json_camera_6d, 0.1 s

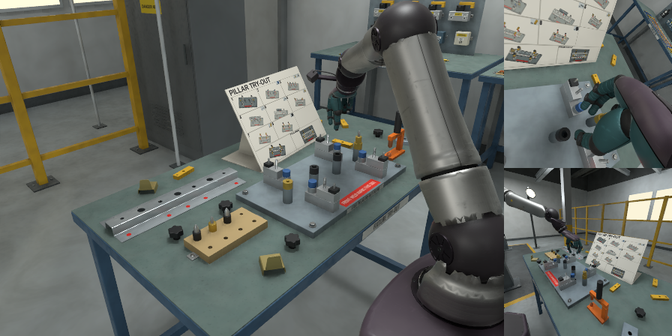R 253 -137 1199, 3 89 46, 0 -46 89, 30, tips 15 24 124, 24 69 125, 6 69 125, -10 41 65, -22 40 58. Base. Camera 591, -4 -89 -45
{"arm": {"position": [0.253, -0.137, 1.199], "rotation": [-0.999, 0.030, 0.018, 0.002, -0.457, 0.890], "gripper": 0.030, "thumb": [0.015, 0.024, 0.124], "index": [0.024, 0.069, 0.125], "middle": [0.006, 0.069, 0.125], "ring": [-0.010, 0.041, 0.065], "little": [-0.022, 0.040, 0.058]}, "base": [0.000, 0.000, 0.000]}

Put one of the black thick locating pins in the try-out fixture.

{"arm": {"position": [0.185, -0.092, 1.159], "rotation": [-0.999, 0.032, 0.019, 0.002, -0.451, 0.892], "gripper": 0.030, "thumb": [0.015, 0.024, 0.124], "index": [0.024, 0.069, 0.125], "middle": [0.006, 0.070, 0.125], "ring": [-0.010, 0.040, 0.066], "little": [-0.021, 0.040, 0.059]}, "base": [0.000, 0.000, 0.000]}
